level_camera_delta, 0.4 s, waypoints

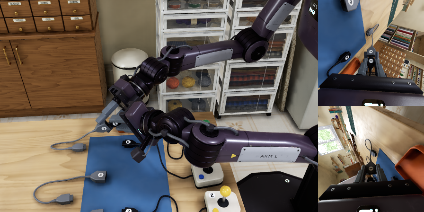R -151 585 655, -65 42 -63, 43 89 15, 29. L -111 563 633, -71 44 54, -49 -87 7, 21. Camera 648, 0 62 78, 100 0 0

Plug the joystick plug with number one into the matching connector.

R501501499490507492471 L500501505512498499479
